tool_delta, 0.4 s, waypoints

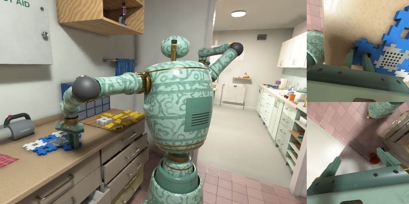R 409 117 1390, 0 100 0, -86 0 -51, 110. L -396 429 760, 0 100 1, -91 0 40, 26. Base. Camera 445, 1 24 97, 100 -4 0

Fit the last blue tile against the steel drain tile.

R500499500 L500500502500500500511 B500500500
